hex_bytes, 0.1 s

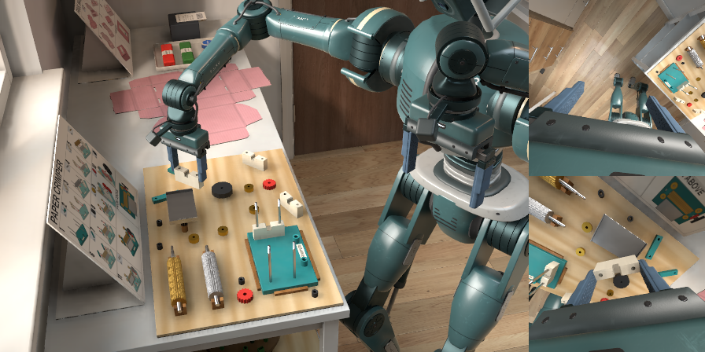R -219 914 1302, -1 100 1, -84 -2 55, 73. L 239 587 789, 0 100 0, -66 0 75, 110. Base. Camera 1065, -2 58 81, 100 4 0

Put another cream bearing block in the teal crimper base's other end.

86C6DD7D07E97F37436EB800800800800800800000800800800
